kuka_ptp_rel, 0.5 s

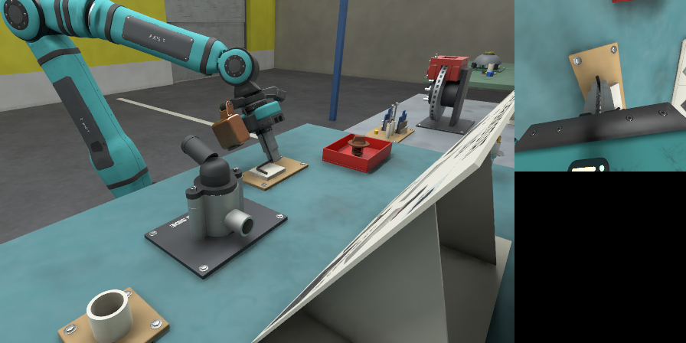R joints -43 -28 135 -13 49 123, 374 240 870, 42 16 -89, 86 25 45, 4. Camera 958 -187 1165, -76 49 -42, 55 84 0

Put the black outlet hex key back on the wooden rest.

PTP_REL {A1 -0.27, A2 0.07, A3 0.14, A4 -0.62, A5 -0.28, A6 0.51}
GRIP(15.1)
